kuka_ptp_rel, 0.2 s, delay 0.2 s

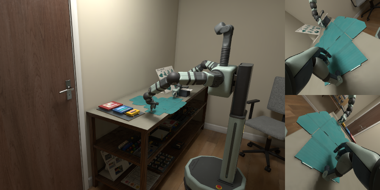R joints 100 43 37 77 1 -42 -110, 529 -223 797, 3 15 -99, 17 97 15, 32, tips 13 9 91, 13 70 92, 5 36 62, -8 34 56. L joints 99 47 42 75 9 -45 -116, 526 248 796, 1 -14 -99, -17 97 -14, 32, tips 13 -9 91, 13 -70 92, 5 -36 62, -8 -34 56. Torso joints 697. Base. Camera -232 1632 1413, 51 -81 -29, -84 -54 2

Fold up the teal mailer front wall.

R: PTP_REL {A1 -2.19, A2 -0.28, A3 1.60, A4 -1.50, A5 0.67, A6 -0.09, A7 -1.04}
R: GRIP(31.7)
L: PTP_REL {A1 -1.91, A2 -0.84, A3 0.43, A4 -1.78, A5 -0.90, A6 -0.27, A7 -0.01}
L: GRIP(31.9)
SET_torso({t1 3.3})
